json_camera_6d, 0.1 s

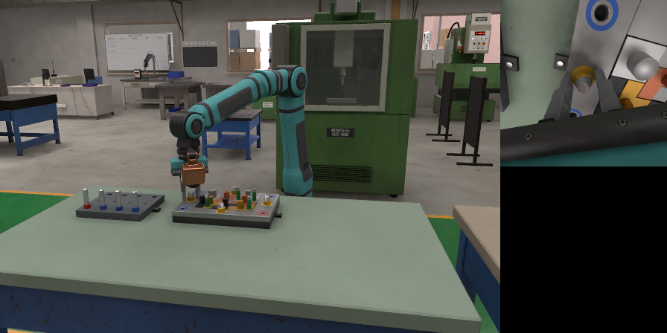R -187 91 1341, 2 97 24, 96 -8 26, 31. Camera 1331, -1 -97 -26
{"arm": {"position": [-0.187, 0.091, 1.341], "rotation": [-0.270, -0.230, 0.935, 0.963, -0.084, 0.257], "gripper": 0.031}}

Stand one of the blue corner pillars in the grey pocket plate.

{"arm": {"position": [-0.190, 0.070, 1.335], "rotation": [-0.270, -0.230, 0.935, 0.963, -0.084, 0.257], "gripper": 0.031}}
